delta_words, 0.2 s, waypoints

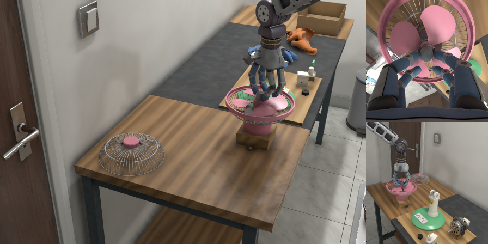R 257 662 1277, 1 100 0, -51 1 86, 28, tips 18 -22 147, 18 22 147, -18 21 146, -18 -21 146. Camera 830, 0 52 86, 100 -1 0

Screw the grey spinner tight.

R left 7 away 6 ccw 31 close 1t500500500i500500500m500500500r500499500
